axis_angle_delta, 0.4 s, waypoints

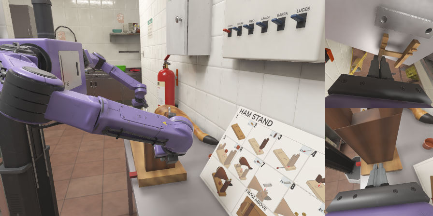R 488 -201 122, -15 72 -67, 98 20 0, 3. L 320 647 34, -18 38 -91, -90 -43 0, 9. Base. Camera 468 -873 469, 2 97 -25, 100 -3 -1

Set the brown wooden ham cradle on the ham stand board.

right position: 0.0 0.0 0.0; gripper: 0.6
left position: 0.1 0.0 -1.4; rotation: -0.85 0.53 -0.01 1.0; gripper: 0.6
base: 0.0 0.0 -0.1
